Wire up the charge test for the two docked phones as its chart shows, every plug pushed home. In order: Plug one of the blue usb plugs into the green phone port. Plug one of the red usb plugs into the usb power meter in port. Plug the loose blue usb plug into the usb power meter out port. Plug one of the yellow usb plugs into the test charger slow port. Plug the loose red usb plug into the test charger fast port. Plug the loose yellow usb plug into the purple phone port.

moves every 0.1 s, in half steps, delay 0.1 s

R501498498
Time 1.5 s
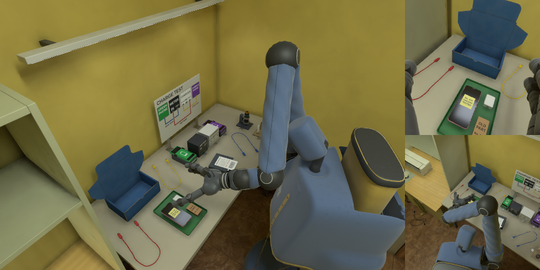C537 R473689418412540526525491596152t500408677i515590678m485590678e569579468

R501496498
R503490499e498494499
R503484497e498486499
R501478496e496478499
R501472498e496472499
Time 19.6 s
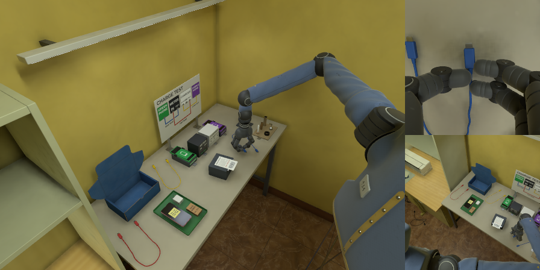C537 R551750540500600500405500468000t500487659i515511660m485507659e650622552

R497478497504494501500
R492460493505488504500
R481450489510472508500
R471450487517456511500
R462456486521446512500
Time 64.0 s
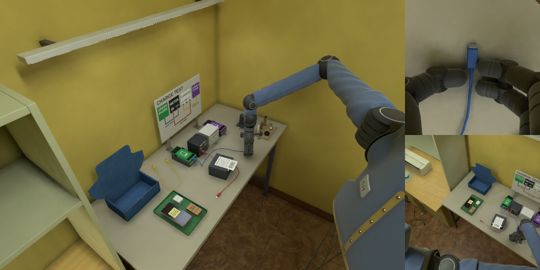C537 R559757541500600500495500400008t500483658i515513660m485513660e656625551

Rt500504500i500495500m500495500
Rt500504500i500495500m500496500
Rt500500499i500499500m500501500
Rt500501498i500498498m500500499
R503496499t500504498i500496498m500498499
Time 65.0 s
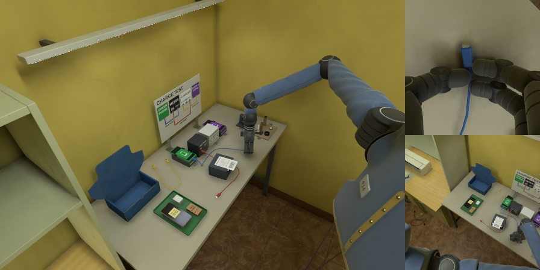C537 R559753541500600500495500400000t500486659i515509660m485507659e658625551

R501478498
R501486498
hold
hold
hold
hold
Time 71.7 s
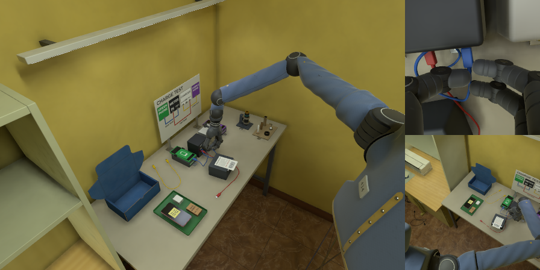C537 R503747539488599490571516569000t500486659i515509660m485507659e614618549

R494496504484500509500
R493496506483500511500
R494496511483500513500
R491496514482500515500
R488496515483502513500
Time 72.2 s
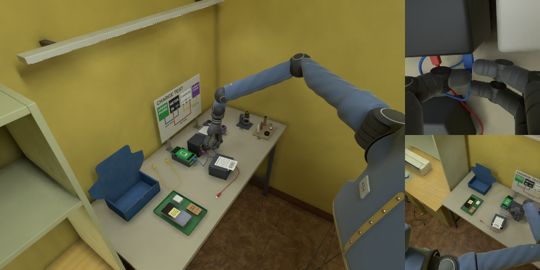C537 R502747539479595475568532565000t500487659i515509661m485507659e621621550

R486496514486502510500
R484494515490502509500
R486494516493502506500
hold
hold
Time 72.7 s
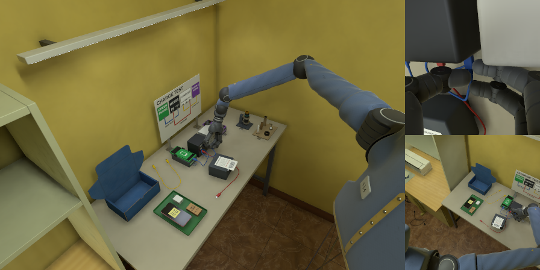C537 R501747540473590465566544561000t500486659i515509661m485507659e623623550

hold
R493494506
R497494501500500500500t500502498i500499498m500501500
R501494498t500497499i500506499m500508501
R501494496t500492499i500511499m500513500
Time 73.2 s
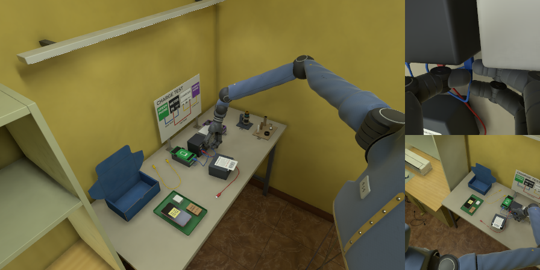C537 R500747540473590465565544562000t500486659i515509660m485508660e623623550

R504492495505500498500t500491500i500511500m500512500
R505490493508500496500t500492501
R503488491509500493500t500496500
R503484492510500491500t500498500i500503500m500503500
R500468494508502495500t500495500i500506500m500506500e486482497
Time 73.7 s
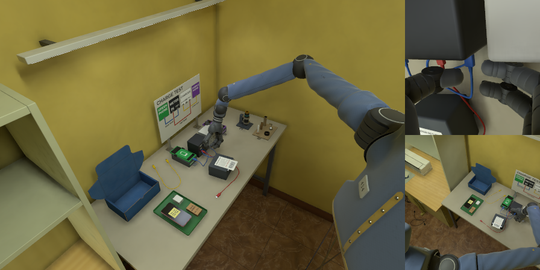C537 R501745539476592470567538564022t500476659i515520660m485521660e622621550

R498448489509504499500t500496500
R490430469518512504500
R477426447530522507500
R460436424534532510500
R446456408531538514500
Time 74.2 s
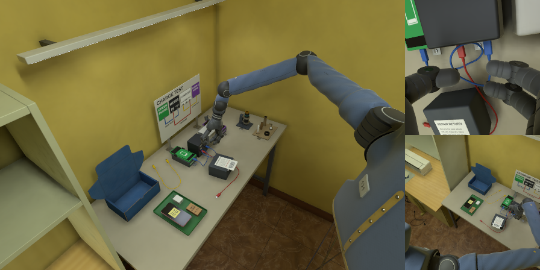C537 R497730532471595491574528561031t500472658i515526660m485526660e624616550

R434474401523540513500e413484483
R431490402513540511500e390484475
R428500401502540507500e376488465
R429508404493538502500e373496458
R429518408486536493500e366500447
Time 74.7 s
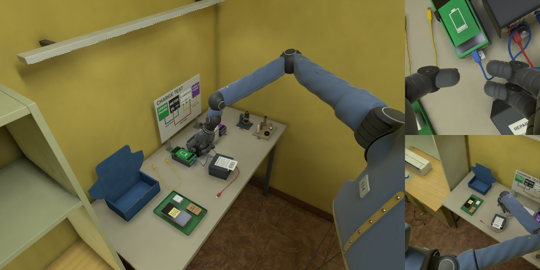C537 R478727506465592515590529533032t500472658i515526660m485526660e594612542

R430526413480536484500
R433534422477532475500
R439546429478530468500
R452560444481524470500
R466568460486516476500
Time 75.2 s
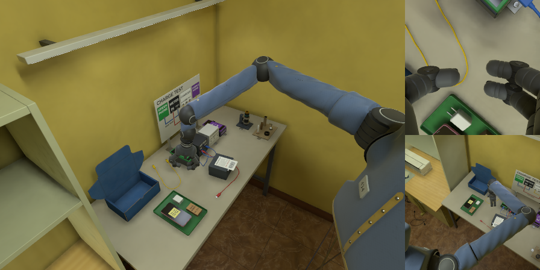C537 R460738484490599505599511498032t500472658i515526660m485526660e558617522

R482558479493508485500
R495540490498504495500
R501518496
hold
hold
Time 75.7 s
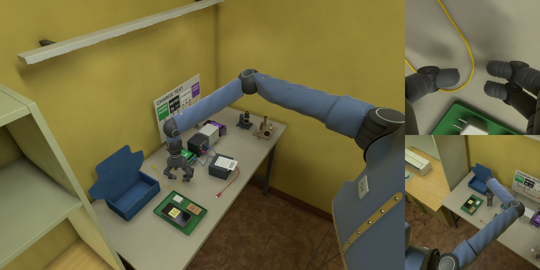C537 R457750480500600500600500492032t500472658i515526660m485526660e551624516

R501498496
hold
hold
R503504499500496500500t500502500e491504495
R504514499500494500500t500505499i500497499m500497499e488506493
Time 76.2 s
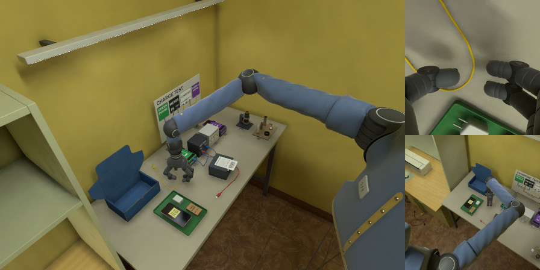C537 R457751480499600500600501492032t500472658i515526660m485526660e551624516

R503522499500494500500t500503500i500497500m500497500
R503526499500494500500t500503499i500498499m500498499
R503518499t500506497i500495498m500495498
R501510498t500500501i500499501m500498501
R501502498t500501500i500497500m500498500
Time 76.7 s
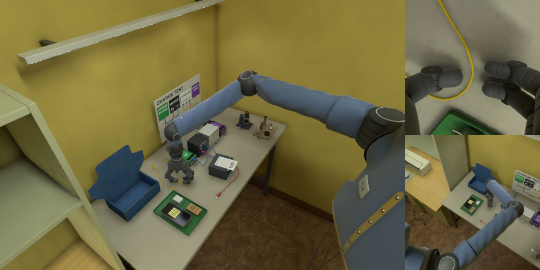C537 R457757481500600500600500497021t500479656i515522659m485522658e550626515

Rt500497502i500501501m500502501
Rt500502501i500497501m500497501
R501496496t500503501i500496501m500496501
Rt500504500i500495500
Rt500504500i500495500m500495500
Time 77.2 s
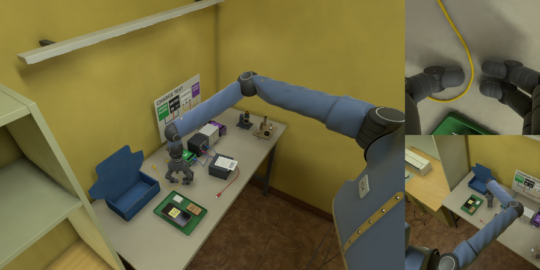C537 R457757481500600500600500497016t500480658i515518660m485519660e550626515

Rt500503500i500495500m500495500
Rt500503500i500495500m500495500
Rt500503500i500495500m500495500
Rt500504500i500495500m500495500
Rt500504500i500495500m500495500
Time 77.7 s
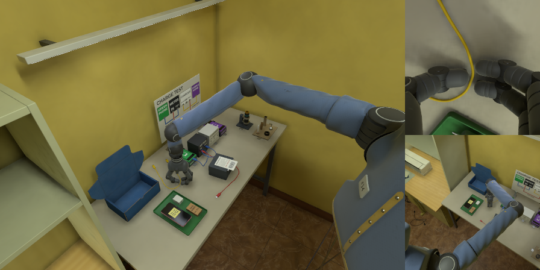C537 R457757481500600500600500497004t500485659i515511660m485512660e550626515

Rt500504500i500495500m500495500
R503496497t500504500i500497500m500496500
R510492491t500504500
R519488483t500502499i500497499m500498499
R534488472t500506496i500494497m500494497
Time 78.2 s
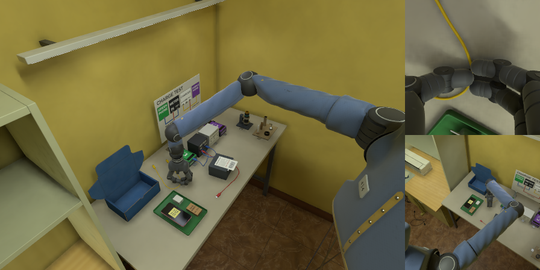C537 R459756479500600500600500497000t500490659i515507660m485507660e551626516

R548490462t500510493i500490495m500491495
R557494455t500510493i500490495m500491495
R561496450t500510493m500491495
R564498447
R562498448t500511493e510502508
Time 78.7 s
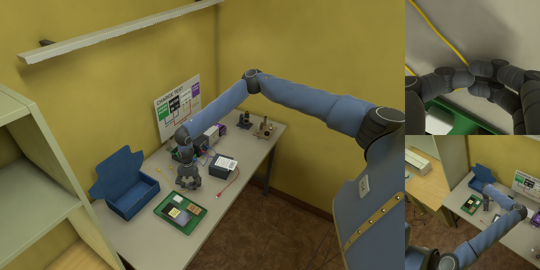C537 R474755467499600500600501497000t500491658i515504660m485505660e557626521

R562498448i500491494
R560498447
R558502453
R549500458
R537502469
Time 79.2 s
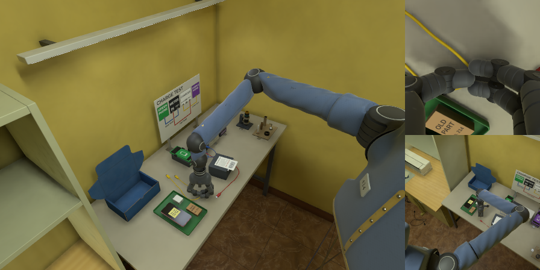C537 R490756454499600500600501497000t500491658i515504660m485505660e560627523

R524502481
R512500490t500504496i500498497m500498497
Rt500491500i500512500m500512500
Rt500482501i500521500m500521500
R501496498t500480503i500522501m500522501
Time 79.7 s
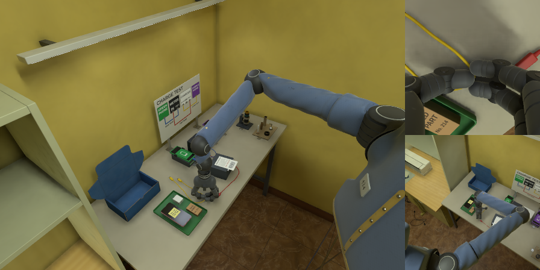C537 R493757452500600500600500497007t500484658i515513659m485513659e560628524

Rt500487502i500515501m500515501
Rt500495500i500506501m500506501
Rt500499499i500501500m500501500
hold
Rm500499500
R501496498
R501490498
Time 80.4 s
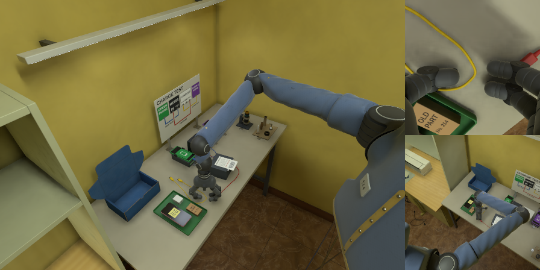C537 R493756452500600500600500497033t500472659i515527660m485527660e560628523

R501482498
R503474499e501482503
R503470497e501480503
R501472496
R501478498
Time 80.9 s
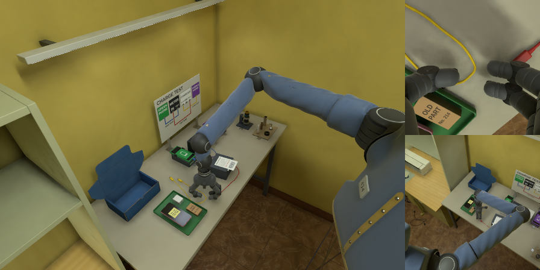C537 R493751452499600500600501497032t500472659i515527660m485526660e560624524

hold
hold
hold
hold
R501480498
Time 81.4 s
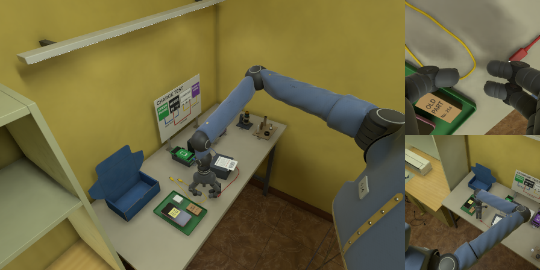C537 R493750452500600500600500497032t500472659i515527660m485526660e560623524

R500460500500498500500
R493436506502492505500
R484422515503484510500
R468424529505470515500
R453440542508454518500e530464517
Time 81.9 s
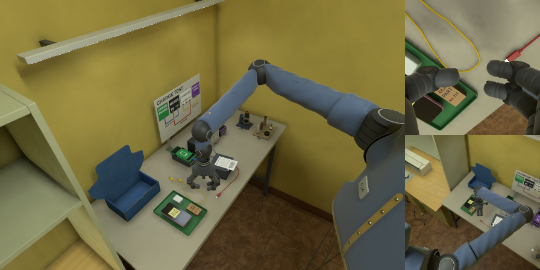C537 R488734456492600502599507511032t500472659i515527660m485526660e565615527

R442462553509446516500
R436482558509442510500
R434500557508442503500
R436516558506442496500
R440536553502444490500e467510479
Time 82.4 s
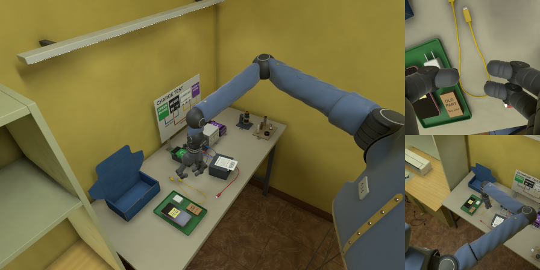C537 R471731472486599501579511561032t500472659i515527660m485526660e567611528

R446552548496450488500e455518471
R462564535495466490500e457530472
R477572521496478492500e461538473
R490560509499488497500
R499536502500496500500
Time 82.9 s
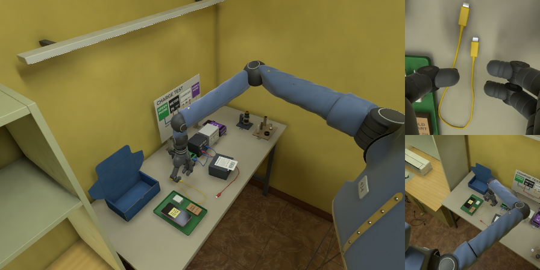C537 R461748480496600494558507581032t500472659i515527660m485526660e557618521

R503514497
hold
hold
hold
R501506498500504500500t500504500i500496500m500496500
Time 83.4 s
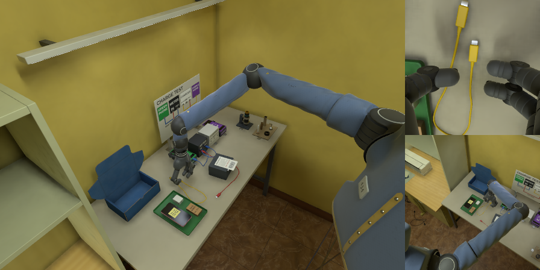C537 R461750480496600494558507581032t500472659i515527660m485526660e557619521

R501516496500506500500t500505500i500495500m500495500
R501522496500506500500i500495500m500495500
R501524496t500499500i500499500m500499500
R503518497t500501499i500499499m500499499
R503510497t500499500i500499500m500499500
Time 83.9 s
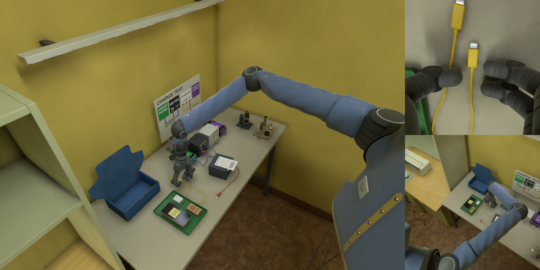C537 R461757480496600494561507579024t500475658i515522660m485522660e555623520

R503502499t500501499i500498499m500498499
Rt500502501i500499501m500499501
Rt500502500i500499500m500499500
Rt500503499i500499500m500499500
Rt500503499i500498500m500498500
hold
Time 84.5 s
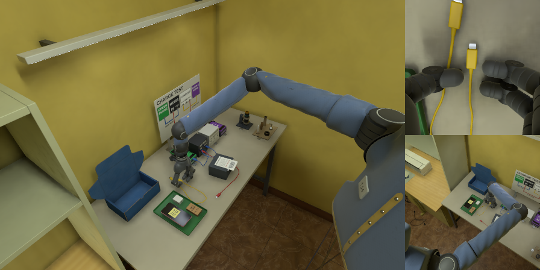C537 R461757480496600494561507579020t500478658i515520659m485520659e556623520

Ri500498500m500498500
Rt500501500
Rt500501500i500498500m500498500
Rt500502500
hold
Ri500499500m500499500
Rt500502499i500498500m500498500
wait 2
Rt500501500i500499500m500499500
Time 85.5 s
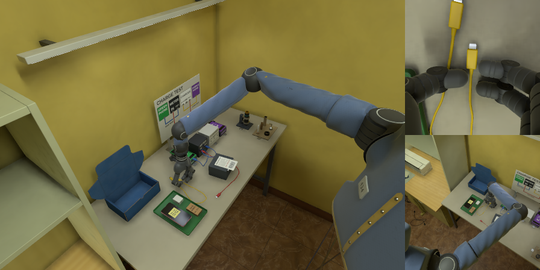C537 R461757480496600494561507579008t500484657i515515659m485514659e556623520

Ri500499500m500499500
Rt500501500i500499500
Rt500501500i500499500m500499500
Rt500502501i500498501m500498501
Rt500503501i500497501m500496501
Rt500504501i500496501
Rt500504501i500496501m500496501
Rt500499500i500500501m500495500
Rt500500499i500499499m500500499
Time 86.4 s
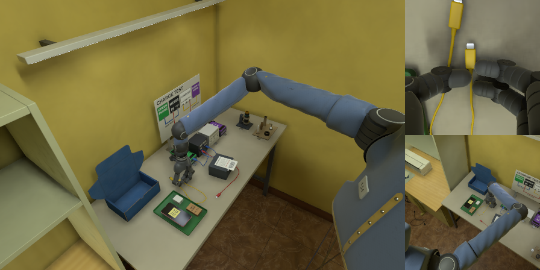C537 R461757480496600494561507579001t500487659i515512661m485509660e556623520

Rt500502498i500498498m500500499
R501496498m500501499
R501488498t500503499m500499500
R501478496i500498500
R501468496
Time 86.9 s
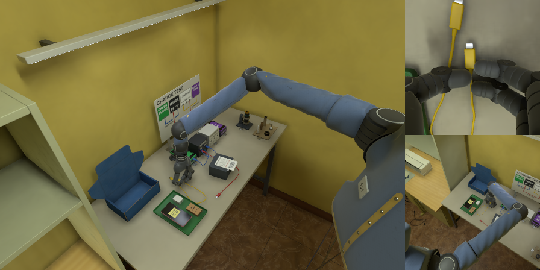C537 R461755480496600494561507579000t500487658i515512660m485509659e556622521

R503468499
R501474498t500503499i500497499
R501482498
hold
Rm500499499
